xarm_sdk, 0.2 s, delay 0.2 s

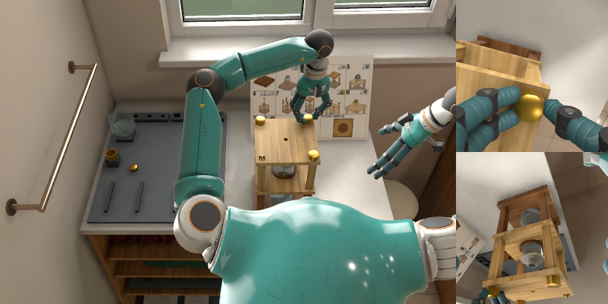R 328 -171 1133, 14 53 -84, -97 24 0, 126, tips 0 -75 146, 12 74 147, -12 74 147. L 469 2 1109, -1 0 -100, 30 -95 -1, 19, tips 0 18 145, 12 -18 146, -12 -18 146. Base. Camera -471 96 1971, 67 10 -74, 11 -99 -4
right.set_servo_cartesian([327.7, -171.3, 1133.0, -179.7, 33.1, -103.9])
right.set_gripper_position(850)
right.move_thumb(0.0, -74.9, 145.6)
right.move_index(11.5, 73.7, 146.7)
right.move_middle(-11.5, 73.7, 146.7)
left.set_servo_cartesian([469.4, 1.9, 1109.0, -179.6, 0.7, 17.6])
left.set_gripper_position(127)
left.move_thumb(0.0, 17.8, 145.0)
left.move_index(11.5, -18.1, 146.2)
left.move_middle(-11.5, -18.1, 146.4)
base.move(0.0, 0.0, 0.0)

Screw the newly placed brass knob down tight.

right.set_servo_cartesian([327.9, -171.3, 1132.9, -179.7, 33.1, -103.9])
left.set_servo_cartesian([467.8, 1.5, 1109.0, -179.7, 0.6, -37.7])
left.set_gripper_position(30)
left.move_thumb(0.0, 5.1, 140.1)
left.move_index(11.5, -7.5, 142.5)
left.move_middle(-11.5, -8.3, 143.3)
